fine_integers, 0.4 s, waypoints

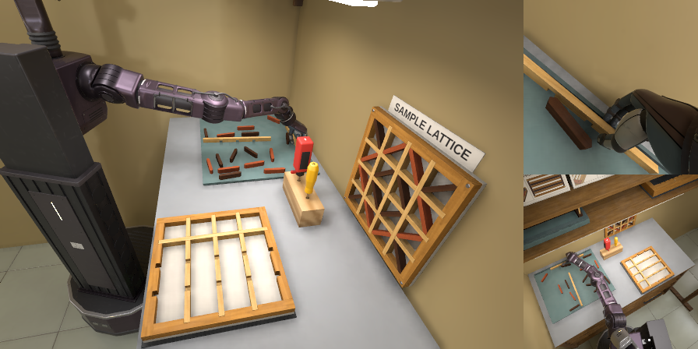R 348 -750 33, 1 -1 -100, 34 -94 1, 19, tips 13 23 105, 20 55 105, 5 55 105, -8 34 55, -18 33 50. Base. Camera -668 -736 614, 79 10 -61, 16 -99 5
34791,-74990,3256,30861,5399,123,1928,1285,2316,10467,1978,5522,10514,483,5486,10473,-827,3382,5511,-1767,3330,5005,0,0,0

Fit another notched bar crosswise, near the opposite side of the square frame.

34875,-74981,3082,29316,5104,405,1922,1283,2327,10467,1988,5455,10507,563,5479,10485,-830,3377,5501,-1746,3331,5021,1,1,7
